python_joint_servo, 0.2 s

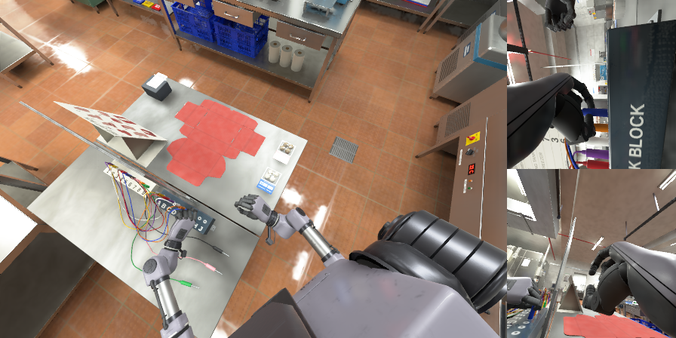R joints -33 -3 105 137 -45 -119, 334 -34 175, 73 63 -28, 44 -10 89, 8, tips 15 30 108, 22 63 109, 5 43 74, -11 40 66, -27 38 60. L joints -10 13 94 102 -47 -150, 465 158 86, 88 -24 -41, 7 92 -40, 0, tips 11 -36 107, 22 -56 109, 5 -46 63, -12 -43 56, -28 -41 51. Torso joints 577. Base. Head -34 69. Camera 206 -31 861, 30 -20 -93, -57 -82 0
right.servo_j([-0.572, -0.060, 1.841, 2.397, -0.788, -2.068])
right.gripper.move(0.008)
right.move_thumb(0.015, 0.030, 0.108)
right.move_index(0.022, 0.063, 0.109)
right.move_middle(0.005, 0.043, 0.074)
right.move_ring(-0.011, 0.040, 0.066)
right.move_little(-0.027, 0.038, 0.060)
left.servo_j([-0.178, 0.232, 1.641, 1.785, -0.826, -2.615])
left.gripper.move(0.000)
left.move_thumb(0.011, -0.036, 0.107)
left.move_index(0.022, -0.056, 0.109)
left.move_middle(0.005, -0.046, 0.063)
left.move_ring(-0.012, -0.043, 0.056)
left.move_little(-0.028, -0.041, 0.051)
torso.move(0.577)
base.move(0.000, 0.000, 0.000)
head.move(-0.601, 1.201)

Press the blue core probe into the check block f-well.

right.servo_j([-0.573, -0.060, 1.843, 2.395, -0.786, -2.067])
right.move_ring(-0.012, 0.041, 0.066)
right.move_little(-0.027, 0.038, 0.059)
left.servo_j([-0.180, 0.233, 1.649, 1.776, -0.823, -2.606])
